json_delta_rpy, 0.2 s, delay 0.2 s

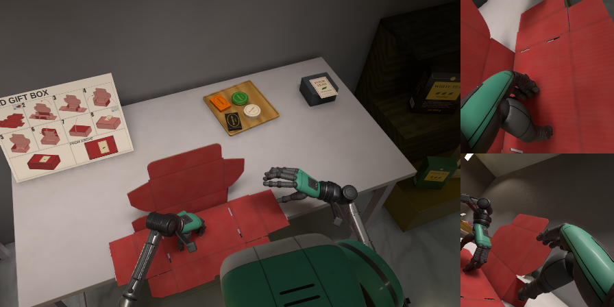R 430 -291 152, 60 66 -45, 31 33 89, 93, tips 15 -7 124, 21 101 126, 4 101 126, -13 101 122, -28 101 104. L 499 -21 22, -2 12 -99, -22 97 12, 63, tips 15 -8 124, 20 -87 125, 4 -85 126, -12 -86 122, -27 -87 110. Base. Camera -18 216 1174, 50 -37 -78, -59 -81 1

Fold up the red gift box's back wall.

{"right": {"position": {"x": -39.0, "y": 11.4, "z": -23.4}, "rotation": {"roll": 4.6, "pitch": -4.4, "yaw": 0.6}}, "left": {"position": {"x": 4.7, "y": 2.1, "z": -0.9}, "rotation": {"roll": -0.6, "pitch": -0.4, "yaw": -8.4}, "grip": 0.68, "index": {"index_x": 0.9, "index_y": 1.1, "index_z": -0.9}}}
